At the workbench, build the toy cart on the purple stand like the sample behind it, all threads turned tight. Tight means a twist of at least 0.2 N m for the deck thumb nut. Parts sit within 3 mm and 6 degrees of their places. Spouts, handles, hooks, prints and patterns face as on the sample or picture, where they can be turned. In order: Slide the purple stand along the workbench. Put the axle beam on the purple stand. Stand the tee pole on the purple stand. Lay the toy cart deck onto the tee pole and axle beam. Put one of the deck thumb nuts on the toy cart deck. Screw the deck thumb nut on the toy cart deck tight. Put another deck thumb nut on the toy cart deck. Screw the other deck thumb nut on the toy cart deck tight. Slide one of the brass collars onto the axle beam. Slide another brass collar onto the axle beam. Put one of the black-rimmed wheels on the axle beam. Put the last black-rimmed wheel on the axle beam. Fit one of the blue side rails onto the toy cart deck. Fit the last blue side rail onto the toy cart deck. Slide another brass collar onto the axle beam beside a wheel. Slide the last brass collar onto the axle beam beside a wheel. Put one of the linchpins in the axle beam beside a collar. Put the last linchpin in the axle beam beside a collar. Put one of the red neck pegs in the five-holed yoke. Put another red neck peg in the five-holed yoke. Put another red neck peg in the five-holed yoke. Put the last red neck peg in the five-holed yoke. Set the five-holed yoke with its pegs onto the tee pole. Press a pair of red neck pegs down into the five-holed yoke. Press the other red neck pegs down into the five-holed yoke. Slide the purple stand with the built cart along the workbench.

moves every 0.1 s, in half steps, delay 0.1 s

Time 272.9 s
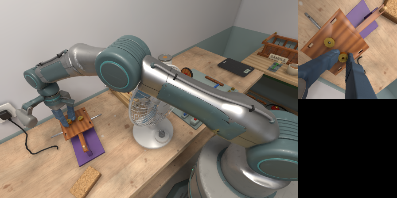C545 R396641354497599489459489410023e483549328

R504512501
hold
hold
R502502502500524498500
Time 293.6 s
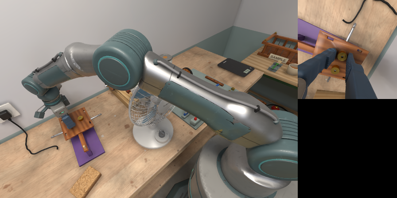C545 R395642359491599508425488566032e484544325

R495500487500380500500
R500502484498378500500
R504504482498378502500
R508506483498380502500
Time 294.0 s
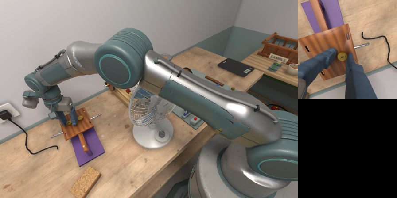C545 R394642356488599499402488486032e484544326

R509508486498384502500
R510510492498400500500
R513508497500424500500
R510504500500458500500
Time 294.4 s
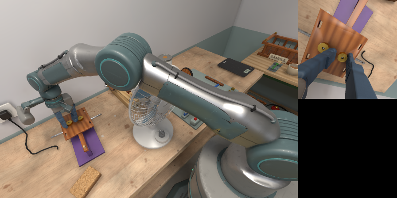C545 R395643353493599491438488422032e484547328

hold
hold
R503502503500500500500
hold
hold
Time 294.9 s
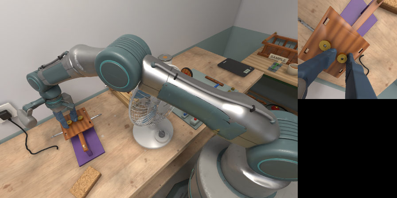C545 R396644353494599490448488415031e483549328

R503502505500500502489
hold
hold
hold
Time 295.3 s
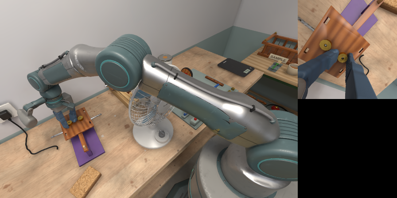C545 R395644353493599489449488415025e483548328

hold
R504502501500502500494
R503502503500516500500
R501502504500540498500
